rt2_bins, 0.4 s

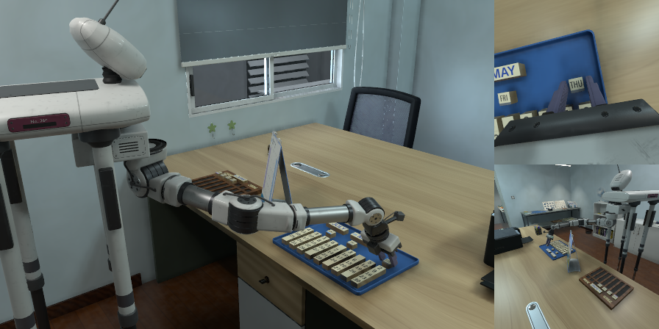R 907 -331 781, 45 12 -88, 26 -97 0, 35. Base. Camera 64 -1351 1558, 33 88 -34, 93 -36 -3

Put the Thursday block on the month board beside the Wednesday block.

0 128 128 125 128 128 128 213 128 128 128
